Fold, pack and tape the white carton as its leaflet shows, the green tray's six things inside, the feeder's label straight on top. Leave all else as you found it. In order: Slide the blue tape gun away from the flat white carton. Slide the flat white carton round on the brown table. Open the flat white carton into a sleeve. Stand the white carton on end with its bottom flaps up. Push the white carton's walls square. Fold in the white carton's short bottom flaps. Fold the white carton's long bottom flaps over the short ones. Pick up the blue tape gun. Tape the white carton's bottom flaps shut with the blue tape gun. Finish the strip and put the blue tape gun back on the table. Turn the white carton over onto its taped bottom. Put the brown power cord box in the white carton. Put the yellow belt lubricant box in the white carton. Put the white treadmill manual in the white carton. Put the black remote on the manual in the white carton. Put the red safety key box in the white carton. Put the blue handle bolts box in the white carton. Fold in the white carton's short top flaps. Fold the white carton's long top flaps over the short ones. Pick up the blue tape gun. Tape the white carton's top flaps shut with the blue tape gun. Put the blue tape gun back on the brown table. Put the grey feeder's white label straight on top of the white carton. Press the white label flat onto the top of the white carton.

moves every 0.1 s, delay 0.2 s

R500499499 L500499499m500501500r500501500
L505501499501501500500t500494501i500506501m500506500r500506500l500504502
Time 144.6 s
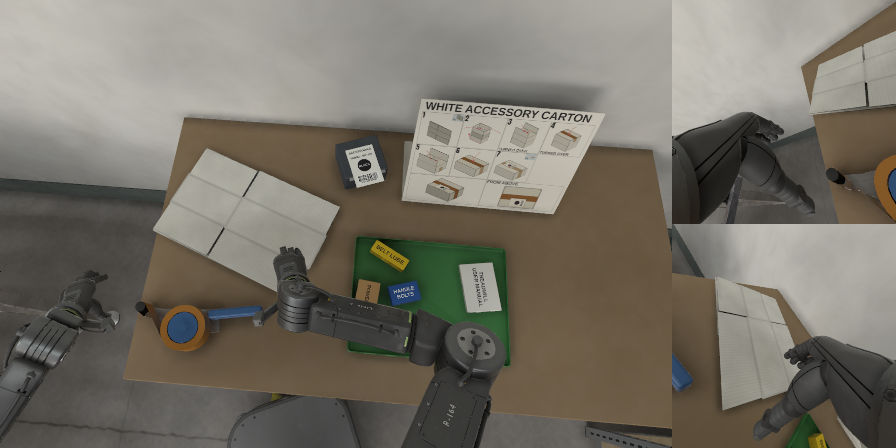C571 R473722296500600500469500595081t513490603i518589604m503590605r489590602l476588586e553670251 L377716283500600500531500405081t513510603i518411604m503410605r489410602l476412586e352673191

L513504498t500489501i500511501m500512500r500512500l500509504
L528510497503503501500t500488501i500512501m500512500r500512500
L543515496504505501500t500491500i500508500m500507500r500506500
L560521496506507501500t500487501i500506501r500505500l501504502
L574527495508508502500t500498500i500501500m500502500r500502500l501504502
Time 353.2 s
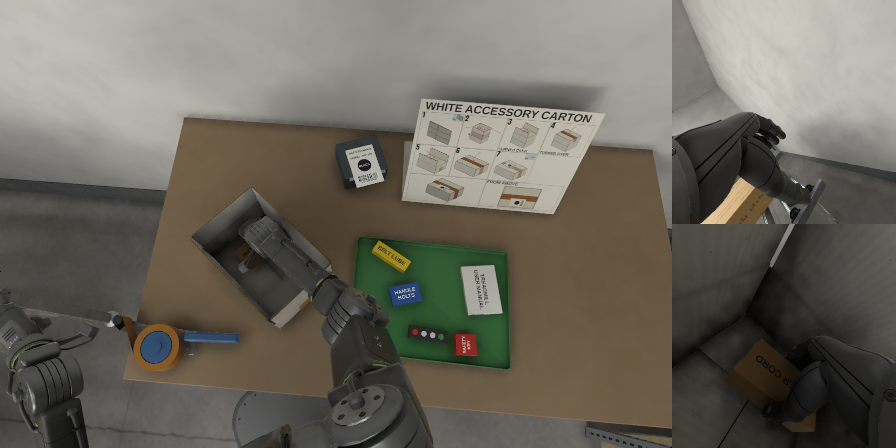C571 R448756324513598488430518569051t512507604i518570605m503571606r489571602l477571592e508678267 L360684274455582535564557449070t512502605i517420605m503419605r489419602l477419589e404685175

Rt504547483i499474494m500487497r500493499l500497500
R501499500
Rt504545485i499475495l500497501
Rt503541487i500478496m501489498
Rt502534491i500481497m501491498r501496500
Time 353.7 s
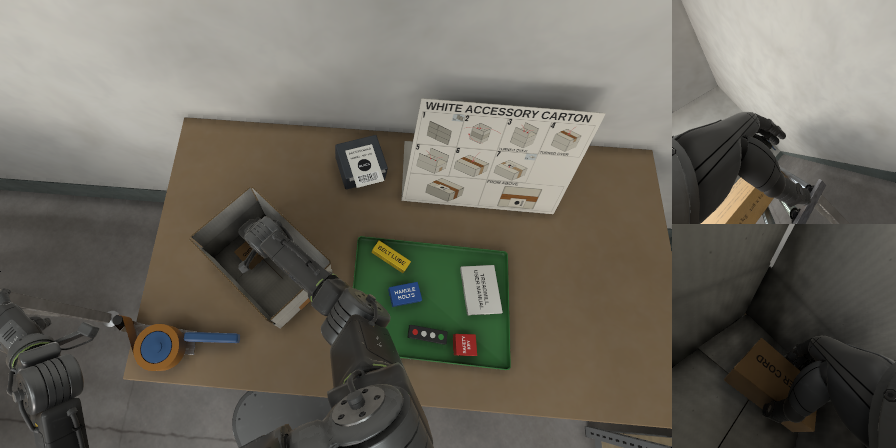C571 R448756324513598488430518569049t512508604i517569605m503570605r489570602l477570591e508678267 L360684274455582535564557449070t512502605i517420605m503419605r489419602l477419589e404685175

Rt500526495i500486498m501494499r501497500l500499500
Rt499519497i500490499m500496499r501498500l500501500
Rt498515499i500492500m500497500r500498500
Rt498511499i500494500m500497500r500499500
Rt500505500i500497500m500499500r500499500
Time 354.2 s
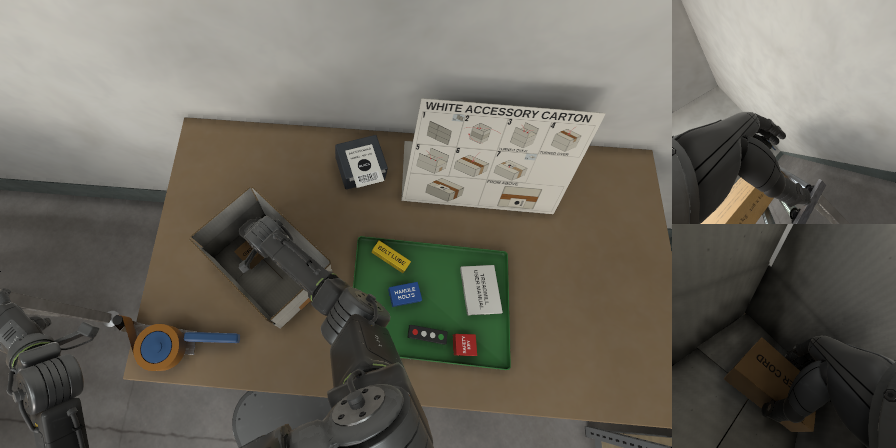C571 R448756324513598488430518569050t513508604i518570605m504571605r490571602l477571592e508677267 L360684274455582535564557449070t512502605i517420605m503419605r489419602l477419589e404685175

R501499499t501501500i500500499m500499500r500499500
Rt501500500i500501500m500501500r500501500l500501500
Rt501499500i500502500m500502500r500502500
Rt500499500i500502501m500503500r500503500l500502500
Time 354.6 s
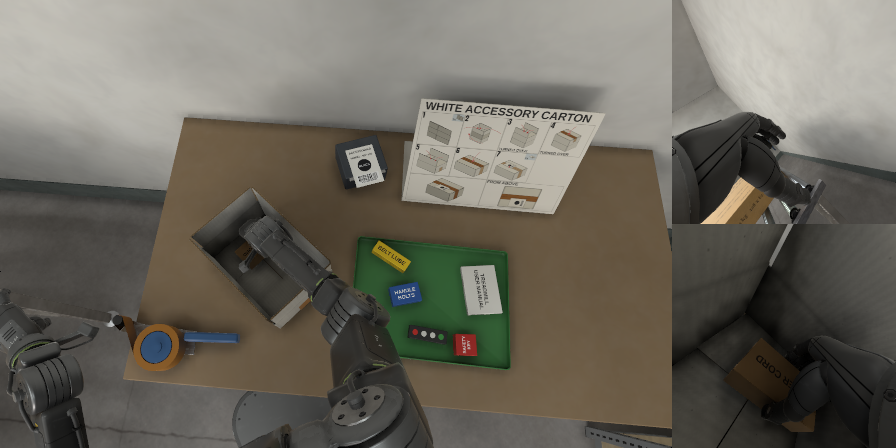C571 R448756324513598488430518569052t513506605i518571605m503571606r489571602l477571592e508677267 L360684274455582535564557449070t512502605i517420605m503419605r489419602l477419589e404685175

Rt500497500i500503500m500504500r500504500l500503500
Rt500491499i500508500m500508500r500509500l500506499
Rt500494500i500506500m500506500r500506500l500504499
Rt500497500i500503500m500502500r500502500l500504499
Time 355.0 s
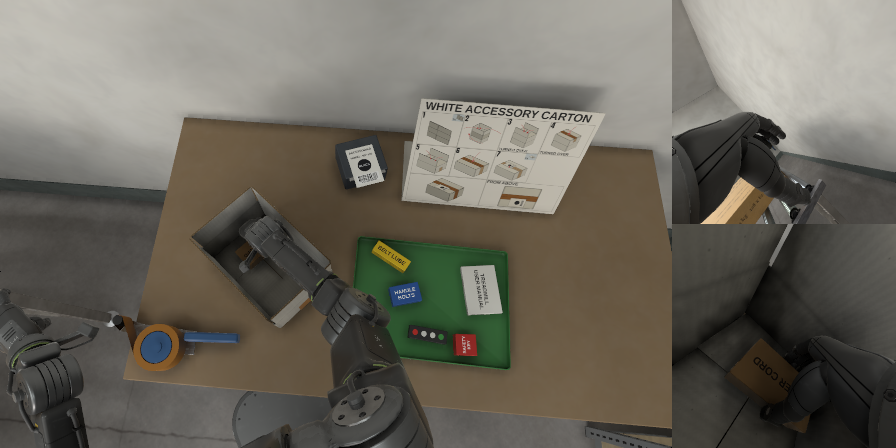C571 R448756324513598488430518569058t513504605i518574606m503575606r489575602l477574592e508677267 L360684274455582535564557449070t512502605i517420605m503419605r489419602l477419589e404685175

Rt500501500i500499500m500499499
Rt500502500
Rt500502500
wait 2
R500495499
R500489499
R501478499
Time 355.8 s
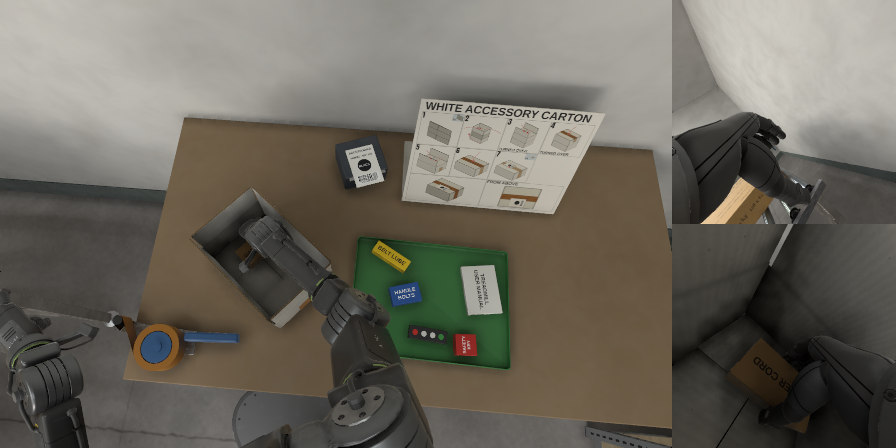C571 R448756324513598488430518569065t513501604i518578606m503578605r489578603l477578591e508677267 L360684274455582535564557449070t512502605i517420605m503419605r489419602l477419589e404685175

R501467499
R500455499
R500447499
R500440499501500501500
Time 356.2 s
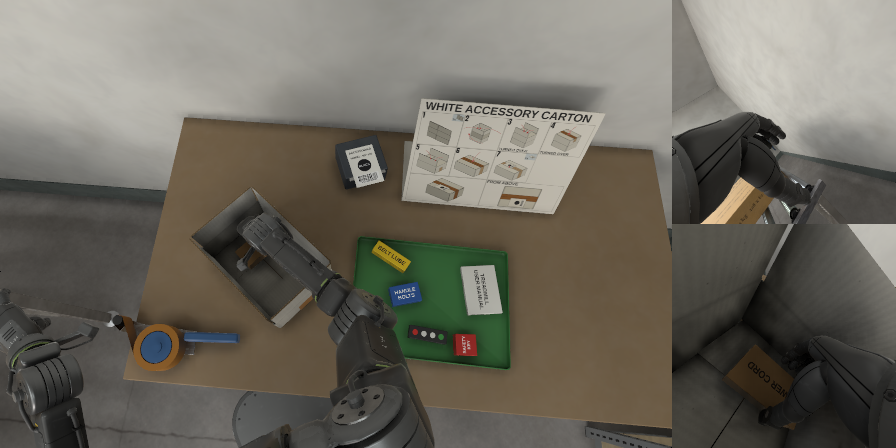C571 R448749324513598488430517569065t513501604i518578606m503578605r489578603l477578591e511678267 L360684274455582535564557449070t512502605i517420605m503419605r489419602l477419589e404685175

R501436499502500503500
R501434498504500505500
R502434498506500507500
R502436497508500508500
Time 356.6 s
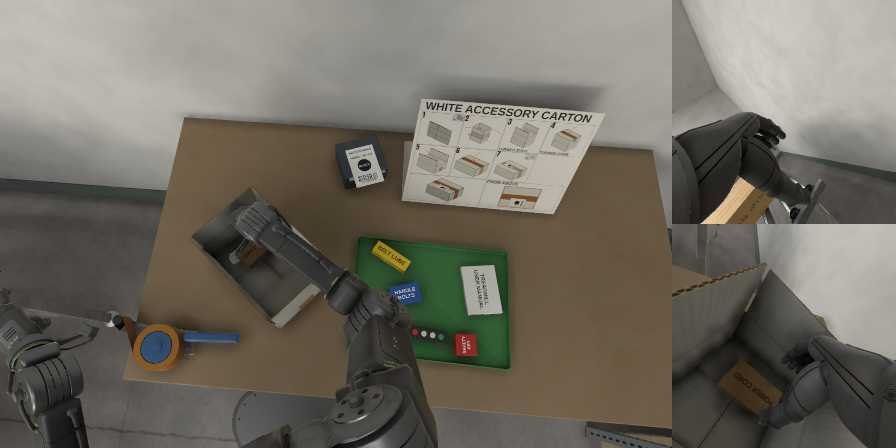C571 R448730325511599490430515569065t513501604i518578606m503578605r489578603l477578591e518677267 L360684274455582535564557449070t512502605i517420605m503419605r489419602l477419589e404685175

R502439497509500509500
R501450498508500508500
R501463498506500506500
R501477499
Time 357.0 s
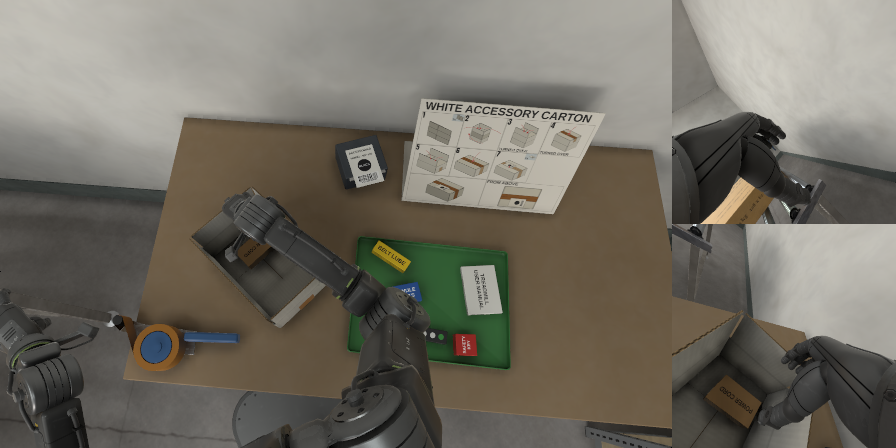C571 R448711324502600498429503570065t513501604i518578606m503578605r489578603l477578591e525676267 L360684274455582535564557449070t512502605i517420605m503419605r489419602l477419589e404685175

hold
hold
R500498499
hold
